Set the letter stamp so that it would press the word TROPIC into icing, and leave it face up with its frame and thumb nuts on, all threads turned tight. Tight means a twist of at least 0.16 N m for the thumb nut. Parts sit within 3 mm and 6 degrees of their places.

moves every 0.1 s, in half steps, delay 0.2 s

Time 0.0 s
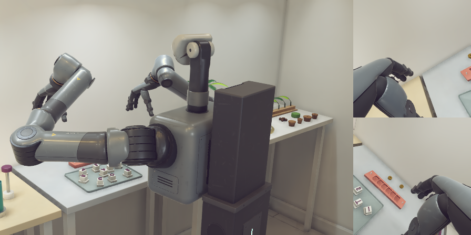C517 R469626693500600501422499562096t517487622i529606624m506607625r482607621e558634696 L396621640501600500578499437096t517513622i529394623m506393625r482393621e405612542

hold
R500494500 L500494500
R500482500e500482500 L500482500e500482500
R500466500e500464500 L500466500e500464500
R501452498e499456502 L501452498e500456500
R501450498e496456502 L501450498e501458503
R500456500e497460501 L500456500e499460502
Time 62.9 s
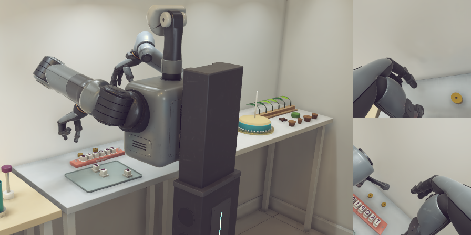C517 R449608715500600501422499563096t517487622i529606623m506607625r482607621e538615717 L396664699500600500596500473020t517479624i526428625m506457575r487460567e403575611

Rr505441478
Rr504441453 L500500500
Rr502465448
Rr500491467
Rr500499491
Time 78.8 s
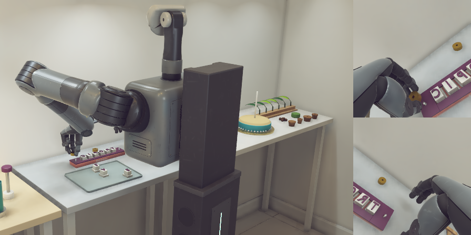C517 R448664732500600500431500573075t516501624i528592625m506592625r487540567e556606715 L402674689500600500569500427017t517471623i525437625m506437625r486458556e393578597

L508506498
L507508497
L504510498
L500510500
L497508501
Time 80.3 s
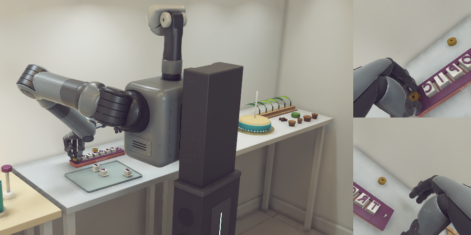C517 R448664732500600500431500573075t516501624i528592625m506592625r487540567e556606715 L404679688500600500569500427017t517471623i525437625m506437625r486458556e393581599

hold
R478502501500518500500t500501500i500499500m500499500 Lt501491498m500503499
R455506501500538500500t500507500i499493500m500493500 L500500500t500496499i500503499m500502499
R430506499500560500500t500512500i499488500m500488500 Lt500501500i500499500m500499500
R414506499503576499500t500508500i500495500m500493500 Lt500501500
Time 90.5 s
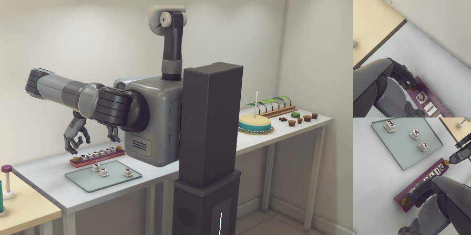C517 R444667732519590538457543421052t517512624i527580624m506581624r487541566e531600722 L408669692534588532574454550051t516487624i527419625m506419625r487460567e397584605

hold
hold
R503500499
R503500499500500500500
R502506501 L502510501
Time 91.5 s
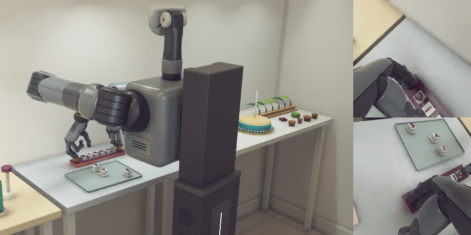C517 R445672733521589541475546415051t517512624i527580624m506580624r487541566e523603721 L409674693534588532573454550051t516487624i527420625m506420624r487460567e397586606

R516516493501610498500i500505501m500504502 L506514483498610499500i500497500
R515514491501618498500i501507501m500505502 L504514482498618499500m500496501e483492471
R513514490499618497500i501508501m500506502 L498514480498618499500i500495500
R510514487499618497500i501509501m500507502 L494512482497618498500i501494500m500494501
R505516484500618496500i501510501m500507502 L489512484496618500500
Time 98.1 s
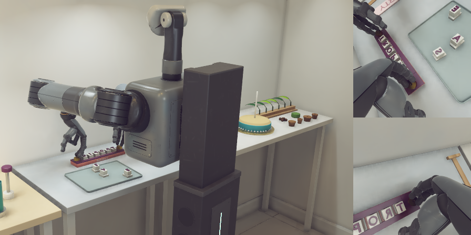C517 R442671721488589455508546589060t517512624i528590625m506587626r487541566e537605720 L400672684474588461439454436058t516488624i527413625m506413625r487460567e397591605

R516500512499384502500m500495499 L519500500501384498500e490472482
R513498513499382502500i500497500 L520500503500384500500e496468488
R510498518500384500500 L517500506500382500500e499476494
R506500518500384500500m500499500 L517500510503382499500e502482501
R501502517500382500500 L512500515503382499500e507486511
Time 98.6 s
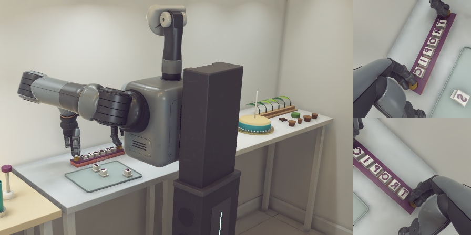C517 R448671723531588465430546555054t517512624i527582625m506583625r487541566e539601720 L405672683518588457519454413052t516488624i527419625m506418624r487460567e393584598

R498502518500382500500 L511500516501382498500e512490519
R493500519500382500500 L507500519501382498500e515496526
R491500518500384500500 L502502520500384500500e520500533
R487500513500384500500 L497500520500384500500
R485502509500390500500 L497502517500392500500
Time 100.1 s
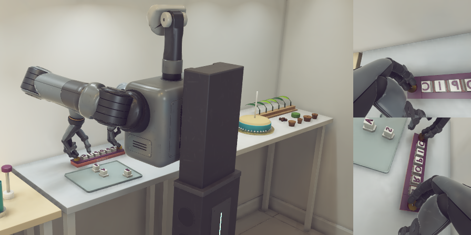C517 R448672729545589506414544476050t517512624i526577624m506580623r487541566e533603721 L410674688544589490582455465050t516487624i527421624m506421624r487460567e395582601

R498518480499620494500i501508500m500504502e518500497 L481514486496618500500i500496501
R495518481498618496500i501508500 L478516489496618500500m500495501
R490520482495618497500 L478516494496618500500i500496501
R486520484495618497500m500503502 L477518495496618500500m500496501e513530524
R483520490495618497500e480528497 L477518500494618501500e520528533
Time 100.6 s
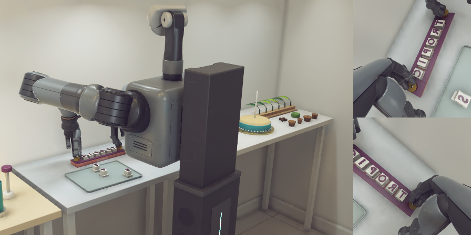C517 R447672723524590463438544566052t517513624i527581625m506581624r487541566e540603720 L405674684510589456507455411052t516487624i527419625m506419624r487460567e393587600

R482520491494618499500e472528497 L476518504494620501500e525530536
R479520496494618499500e465532495 L479518508494618501500i500497500e527528540
R480518497494610499500e463534496 L480518509496610502500m500498501e527522536
R488506497494570499500 L485506505496570502500
R493496496496520500500 L489494498496518502500
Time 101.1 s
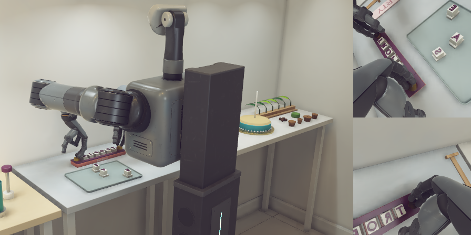C517 R441672723476589462529544585053t517512624i527582625m506582625r487541566e535609720 L400674686466589471424455453053t516487624i527418625m506418625r487460567e399593608

R503494495496458500500i500502500m500502501 L497492493498458503500m500499500
R514496492497410501500i500499500m500500501 L503494488499410502500i500501500
R522498495497388501500i500496500m500498499 L511496486500388500500i500503500m500502499e474474465
R522498499499384502500i500496500e532470501 L517498487500384500500m500502499e478468467
R520498505499384502500i500497500e523470500 L519500493500384500500e484470469
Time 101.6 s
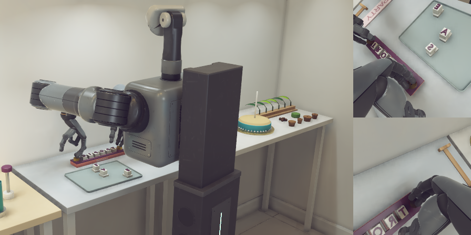C517 R439671722475589461535545582056t517512624i527586625m506584626r487541566e535608720 L398673686463589472421454458055t516487624i527416625m506416625r487460567e398593607

R518500509499382502500i500498500m500499499e513476501 L517500496500384500500m500501500e486470473
R517502510498384499500 L519502500501384498500e490470478
R513500513500384500500 L520500503503382499500
R508500517500384500500 L516500505501382498500
R504500517500382500500 L515500509501382498500e504480505
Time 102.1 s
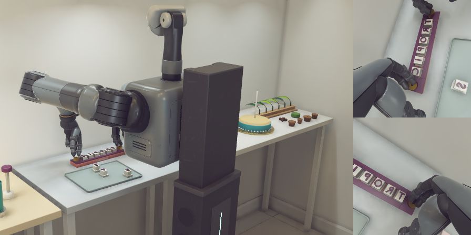C517 R447671723528588462437546562052t517512624i527581625m506581625r487541566e540602720 L405673683513588455510454412052t516488624i527419625m506419625r487460567e394584600

R501500517500382500500 L512500515500384500500e509484512
R497500520500384500500 L511500516500384500500e514486520
R494500517498384499500 L506502518501382498500e517492527
R491500515498382499500 L502500520501382498500
R487500513500382500500 L498500518500382500500
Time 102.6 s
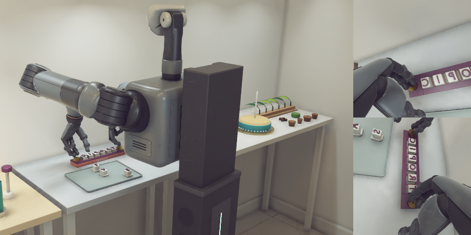C517 R449671729546588507416546473052t517512624i527581625m506581624r487541566e533602721 L410673687546588491583454468052t516488624i527419625m506419625r487460567e395579601

R487500510500392500500 L497500517500392500500
R491498506500432500500 L498498511500432500500e515502521
R496496502 L498498503500476500500
R500496500500496500500
hold
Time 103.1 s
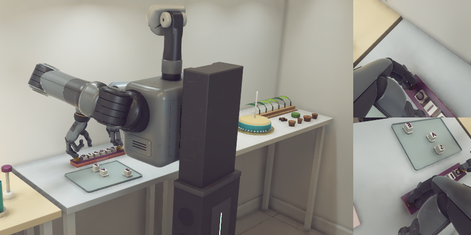C517 R445671733523589541471546416052t517512624i527581625m506581624r487541566e524604721 L409673693535588531575454547052t516488624i527419625m506419625r487460567e399580608

hold
hold
R502506501 L502502501
R502510501 L503508502
R502518501 L502518501
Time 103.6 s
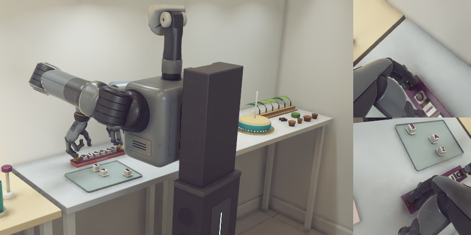C517 R445670734521589542475546415052t517512624i527581625m506581624r487541566e523604721 L409672693534588532573454550052t516488624i527419625m506419625r487460567e400580608

R502522501500508500500 L500524500500508500500
R508520498500548500500 L502518492500548500500
R514518497501592498500 L506516487498592499500i500498500e482500475
R516516493501614498500i500505501m500504502e539494501 L505516484498614499500e481496470
R514516492501618498500i501507501m500505502 L502514482498618499500i500495500m500496501e479502469
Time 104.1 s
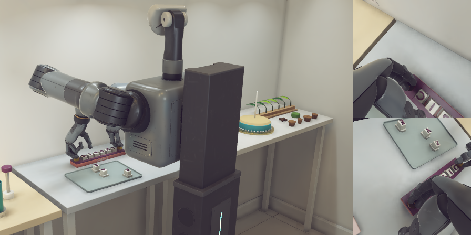C517 R446673732529589535455545423049t517512624i526577624m506578623r487541566e524605721 L410674692540589524584454531049t516488624i526422625m506422624r487460567e399581608

R512516488501620498500i501508501m500506502 L497514482498618499500m500495501e482508472
R508516486500618496500i501509500 L493514481497618498500i501494500m500494501e486510477
R504516486499618497500i501509500m500507502 L488514485497618498500m500493501e491514485
R501516484499618497500i501510500 L484514488497618498500i501493501m500493501e494522491
R495516485499620497500m500508502 L480512490498618499500i501492501m500492502e497526498
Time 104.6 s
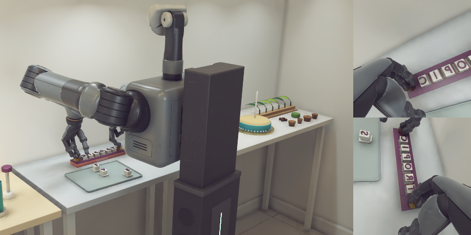C517 R449673727544589490411545504049t517512624i526577624m506578624r487541566e535603721 L409675686538589475566455440049t516487624i526422624m506422624r487460567e395581601

R490516487498618496500i501510500 L478514494497618501500i501491501m500491502
R487516490498618496500m500508502 L478514498496616500500
R484518492498618496500i501510501m500508502 L477516503496616500500i501492501m500492501
R480518497497618498500i501510501m500508502 L477516507496618500500i501492501m500492501e521532531
R481518500497618498500i501511501m500509502 L478516510494618501500m500492501e527526540
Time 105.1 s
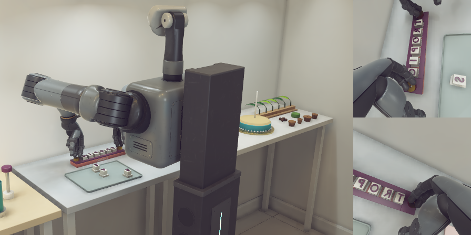C517 R446673722511589456463544582050t517512624i527579624m506579624r487541566e540604720 L404674683495589455478455414050t516487624i527420624m506420624r487460567e394587601

R481518505497618498500i501511500 L482518515494618501500i501492500e531526538
R483516508497610498500 L485518517497610501500e527528536
R488506509496570500500 L488506512497568501500e517508522
R497494505496518500500i501511500 L492494505496516502500e504496505
R506494501496456500500 L500492496496456502500m500496501e490488487
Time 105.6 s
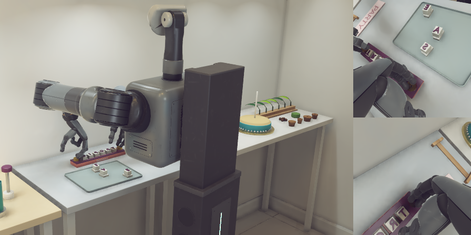C517 R439672722467589468550545574052t517512624i527581625m506582625r487541566e533611719 L399674687459589481414455475053t516487624i527418625m506418625r487460567e400594610

R515498498498408499500i500504500 L507496488499408502500i500499500m500499500e479480473
R519500495500388500500i500501499m500501500 L511498486502388501500i500505500m500501500e474474465
R520500498499384502500i500499499m500499500 L513498487502384501500i499506500m500504500e475474464
R520502503497382501500i499493500m500495499 L515500491500382500500i499505500m500505499e480470467
R518500509500382500500i499493500m500495499 L518500497501382498500i500503500e487466476
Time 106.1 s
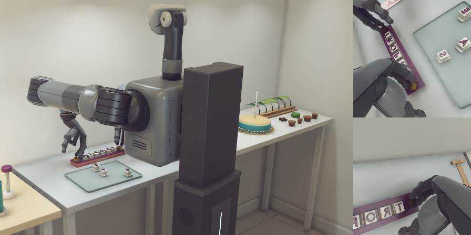C517 R443671721493589454498546589059t517512624i527589625m506587626r487541566e537607720 L401673684478588459446454430057t516488624i527415625m506414625r487460567e397590606

R516500512500384500500m500496499 L521500501501384498500
R515500514499384502500 L520500503501384498500m500501500
R508498517499382502500i500499500 L517500506501382498500e500472496
R506500518500384500500 L517502510501382498500e507472507
R501500517500384500500 L514500516503382499500
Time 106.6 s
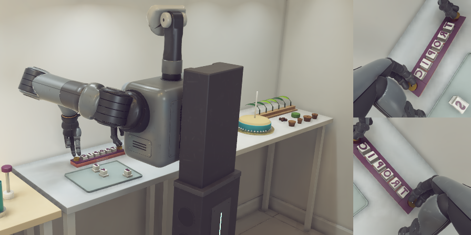C517 R449671725538589473420546539053t517512624i527582624m506582625r487541566e540603720 L407673684526588461538454420052t516488624i527419625m506418624r487460567e394582600

R500500519500384500500 L511500516500384500500
R494500517500382500500 L506500518500384500500e517496527
R491500515500382500500 L502500520500384500500e522494532
R487500513500384500500 L498500518501382498500e522500532
R485502509500392500500 L495502516501390498500e521510531
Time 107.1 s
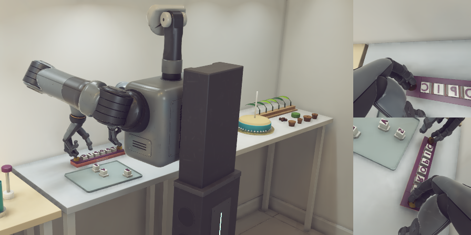C517 R449671731543589517424546454052t517512624i527581625m506581625r487541566e531604721 L411673689546589501588454487052t516488624i527419625m506419625r487460567e396578603

R490514505500432500500 L495514511500432500500
R497524501500484500500 L499526502500484500500
R507520497501544498500 L502520492500544500500
R514518497501592498500 L507516488500594500500i500498500e482498475
R516516493501614498500i500504501 L505516484498616499500m500497501e480496471
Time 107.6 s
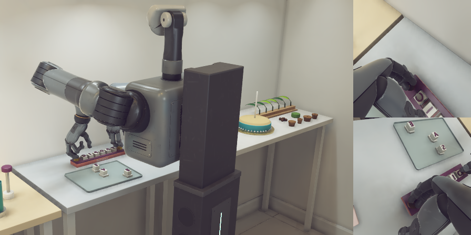C517 R445672733521589541473546415050t517512624i527579624m506579624r487541566e524605721 L409674693534589532574454549050t516488624i527421625m506420624r487460567e401580610

R517516492501620498500i501506501m500505502 L502514482498620499500i500496500e478504468
R515516488501620498500 L497514482498620499500m500495501e480510471
R511516486499620497500i501508501m500505502 L493514481498618499500i501494501m500494501e484512476
R506516483498620496500m500506502 L489512484497618498500m500493501e489516484
R502518482498620496500i501508500 L486512484496618500500i501493501m500492502
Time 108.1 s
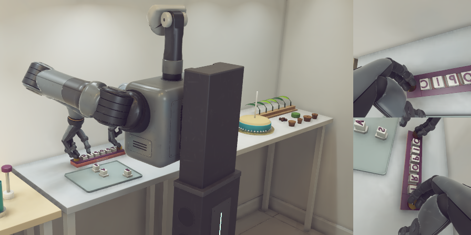C517 R449673729545589506414545475049t517512624i526577625m506579624r487541566e533605721 L410675687544589490582455465048t516487624i526422624m506423624r487460567e396579603

R497518482498618496500i501508500e518500497 L481514488498620499500i501493501
R493518484498618496500i501509500 L479514492498620499500i501492501m500493502
R490518487498620496500m500506502 L476516497496620500500
R486518489496620495500i501508500 L476516501496618500500i501492500m500492501e513536524
R483520494495620497500i501508500 L477516507496618500500i501492500e521532531
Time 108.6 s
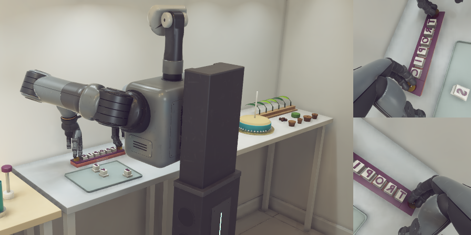C517 R447672723524590463438544565051t517512624i527579625m506580624r487541566e540604720 L406674683510589456507455411050t516487624i526421625m506421625r487460567e394585601

R482520498497618498500 L479518511497618501500i501492500e524532534
R483520501496618500500m500506501 L482518515497620501500i501492500m500492501e527534536
R483516504496612500500 L485514517496612502500i501491500e529528537
R489506503494572499500 L490504513496570502500e519510523
R497494501494518499500 L494492506499518502500e502492504
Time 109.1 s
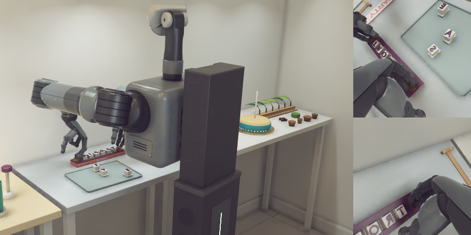C517 R440672722472589464537545581052t517512624i527581625m506581624r487541566e535611719 L399674686462589474420455461051t516487624i527420625m506420625r487460567e399592608

R507492497496458500500 L500492496499458502500e489484484
R515496495499410502500m500502501 L507494488500408500500i500498500e477480469
R519498495499388502500i500496500m500497500 L511498486502388501500i500505500m500502500e473476464
R520498498500384500500i499494500m500496499 L513498487502384501500i499507500m500505499e476470466
R518500504500382500500i499494500m500496499 L515500491501382498500m500506499e480470471
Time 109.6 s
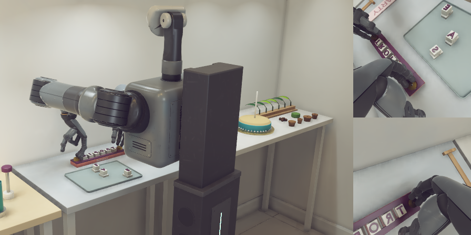C517 R442671722483589457517546587058t517512624i527588625m506585626r487541566e536610719 L400673685470588464432454443059t516487624i527412625m506412626r487460567e399591608

R518502509498384499500 L518502494501382498500e486466473
R516500512499384502500 L519500500501384498500e492468483
R515500514499384502500 L520500503501384498500e497466489
R509500515500384500500 L519500507500382500500
R504500517500382500500 L517500510500382500500
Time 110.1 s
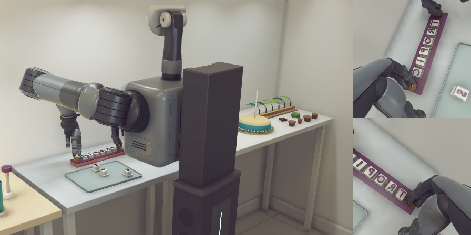C517 R448671724531589465430546555052t517512624i527581625m506581625r487541566e540603720 L406673683518588457519454413052t516488624i527419625m506418625r487460567e394582600

R500500519500382500500 L512500515501384498500e510482513
R499500521500384500500 L509502515501384498500e515484521
R494500517500384500500 L506500520502384501500e518494528
R491500515500384500500 L503500518500382500500e521500531
R487500513500382500500 L497500520501382498500e523504535
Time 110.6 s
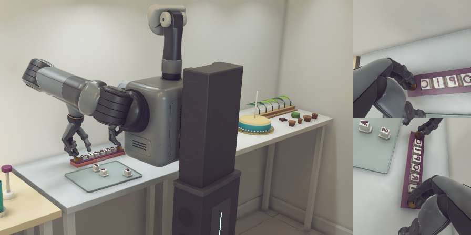C517 R449671730546588507416546472052t517512624i527581625m506581625r487541566e533603721 L410673687546588491583454468052t516488624i527419625m506419625r487460567e396576603

R485500509500390500500 L494500517500392500500e523504531
R490498505500432500500 L496498510500432500500
R497496501500476500500 L501496503
hold
R500498500 L500498500500500500500
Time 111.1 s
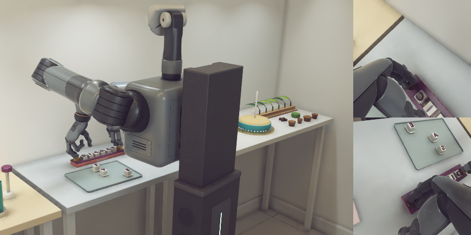C517 R445671734520589542474546415052t517512624i527581625m506581625r487541566e524605721 L409673693534588532573454550052t516488624i527419625m506419625r487460567e401577610

hold
hold
R500504500 L500504500
R501510503 L500510500
R501518503 L500518500
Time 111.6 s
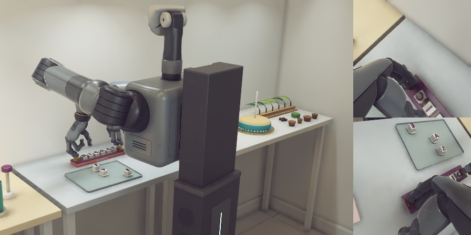C517 R445671734520589542475546415052t517512624i527581625m506581625r487541566e524604721 L409672693534588532573454550052t516488624i527419625m506419625r487460567e402577610

R500524500500508500500 L500524500500508500500
R508520495501548498500 L501518494500550500500
R515518495501592498500 L507516488500592500500e481500477
R516516493499614497500i501506501m500505501 L505514484498612499500m500497501e478498470
R515516491499620497500 L503514483498618499500i500496501e479500469
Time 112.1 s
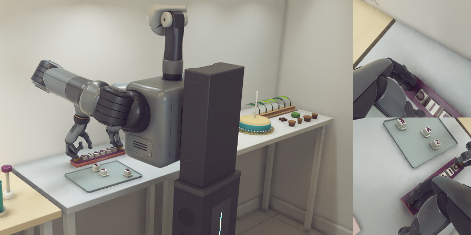C517 R446673733529589536455546423048t517512624i526576624m506577623r487541566e524606721 L410675692540589524584455531049t516488624i526422624m506422624r487460567e401578610

R512516488501618498500i501508501m500507502 L497514482498618499500i500495501m500495501e480508471
R508516486501618498500i501509500m500507502 L494512482497618498500m500494501e482514472
R503516483499618497500i501510500m500507502 L489514484497620498500i501494500m500494501e485522482
R501516484498618496500i501511500m500508502 L485514486497618498500i501493500m500494501e490526487
R495516485498618496500i501511500 L480514490497618498500e495534497
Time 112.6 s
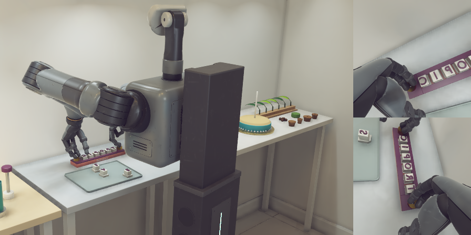C517 R449673727544589490411545505048t517512624i526577624m506578624r487541566e535605721 L409675686538589476566455440049t516487624i526422625m506421624r487460567e396578603

R491516485498620496500i501511500m500509502 L478514494497618498500i501492501m500493502e500538504
R486516489498620496500 L478514498496618500500m500493502e507538516
R484518492498618496500i501511501m500509502 L477516503497618501500i501492501m500493502e511540521
R482518498498618496500 L477516507497618501500m500493501e517542527
R480518502497618498500 L478516510496616500500i501492500m500492501e524534534
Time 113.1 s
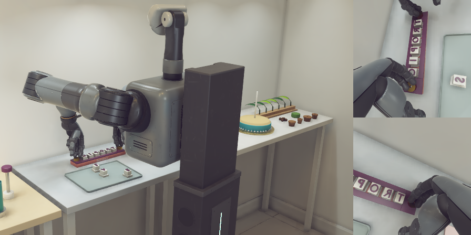C517 R446673722510589456463545581051t517512624i527579624m506580624r487541566e540606720 L404674684495589455477455414050t516487624i527420625m506420625r487460567e395586603

R480518506497618498500i501511500m500509502 L481518516494616501500e531528538
R482518510497610498500i501511500 L484516518496610502500i501493500e531522538
R489506507497570498500i501511500 L490504513497570501500
R497494505496518500500i501511500 L494492506497518501500
R506494501497456501500 L500492496499456502500
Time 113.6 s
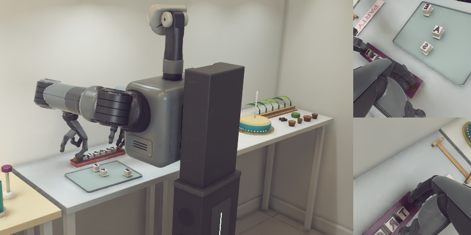C517 R439672723467589468550545574052t517512624i527581625m506581625r487541566e533613719 L399674687459589481414455475052t516487624i527418625m506418625r487460567e401593610

R517498499497408501500m500504501 L507494488499408502500i500501500m500498500e477482472
R523500498499388502500i500502499m500502500 L513498487499386502500i500505500m500502499e476474471
R520500498499382502500i500499499m500500499 L513500487500382500500i499506500m500505499e478468468
R518502502500382500500i500496500m500499500 L514500492501384498500m500505499e480466467
R516500508500384500500i499493500m500497499 L517500496501384498500e486464473
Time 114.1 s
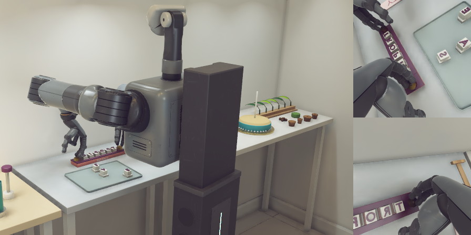C517 R443671722493588454497546589059t517512624i527590625m506587626r487541566e538609719 L401673685478588458446453430056t516488624i527416625m506414625r487460567e398589607

R516500512500384500500i499493500m500495499 L520500498501382498500m500502500e491466480
R515500514499384502500 L520498503500382500500e499462490
R511500516497384501500 L519500507500384500500e506464501
R505500519500382500500m500499500 L516500512501382498500e509472508
R500500519500384500500 L512502515501382498500e512480512
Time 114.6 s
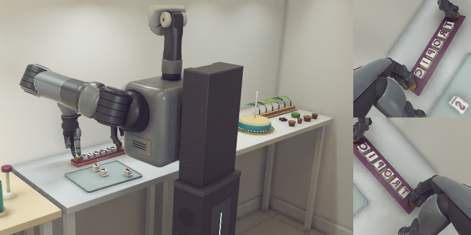C517 R449671725538588473420546538053t517512624i527581624m506582625r487541566e540604720 L407673684526588461538454420052t516488624i527419625m506419625r487460567e395580601

R498500518500384500500 L509502515500382500500e515488521
R494500517500384500500 L507500519500384500500e519492526
R491500515500382500500 L505500519500384500500e522496530
R487500513500382500500 L497500520502382501500e524500534
R485502509500392500500 L494502517502392501500e524506534
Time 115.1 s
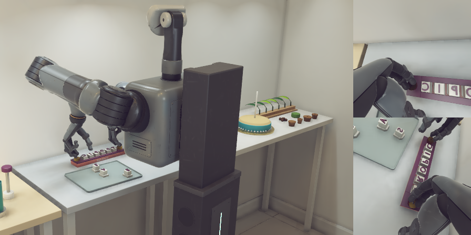C517 R448671732542588521429546447052t517512624i527581624m506581625r487541566e531605721 L411673690547588506589454497052t516488624i527419625m506419625r487460567e398575605

R490514505500432500500 L496514510500432500500e515514521
R496524502500482500500 L499524502500484500500e505516510
R508520495500544500500 L502520492500544500500e493506493
R517518496501594498500 L506516487498592499500e481502477
R518516494501614498500i500505501m500504501 L505514484498614499500i500497500m500497501e475502468
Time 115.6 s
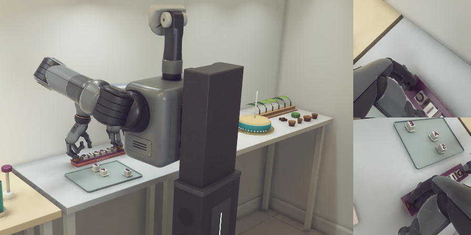C517 R445673733523589540469546416049t517512624i526578624m506578624r487541566e523606721 L409675693535589531577455545050t516488624i526421625m506421624r487460567e403576611

R518516490501620498500m500505502 L502514482498620499500m500496501e475508468
R514516485499620497500i501506501m500505502 L498514480498620499500i500495500m500495501e477514472
R510516483499618497500i501507501m500505502 L494512480497620498500i501494501m500494501e481516474
R507518481498618496500i501508501m500505502 L490512482497618498500m500493501e485520482
R503518480498618496500m500506502 L484514483498618499500i501494501m500493501e488526488
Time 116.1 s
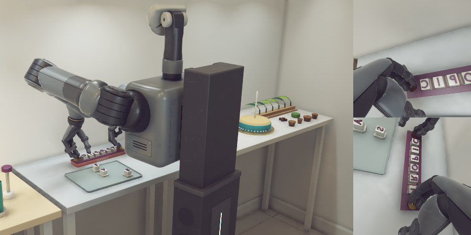C517 R448673730545589505414545476049t517512624i526577624m506579624r487541566e533605721 L410675688544589490582455465048t516487624i526422624m506423624r487460567e397576604

R498518480496618495500i501508500 L481514488498618499500i501493501m500493501
R494518480496618495500i501508500 L479514492496618500500
R489520484496620495500i501508500 L477516495496618500500
R485520486495620497500 L477516500496620500500i501493500
R485520491495618497500 L476516504497620501500i501492500m500494501e517536529
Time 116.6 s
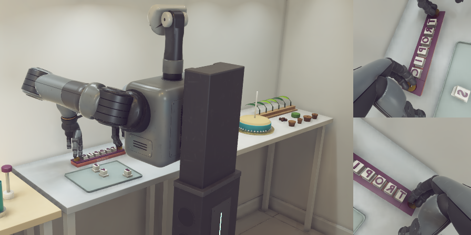C517 R447673724520590460446544572052t517512624i527580625m506581624r487541566e541605720 L405675684506589455497455411051t516487624i526421625m506419624r487460567e395583602

R483520494495618497500 L479516508497618501500e525528536
R482520498495618497500 L481516512496618502500m500494502
R482518503494610499500 L484516514496612502500
R488506500496570500500 L489504510496570502500
R497494498496520500500 L493492503497518501500
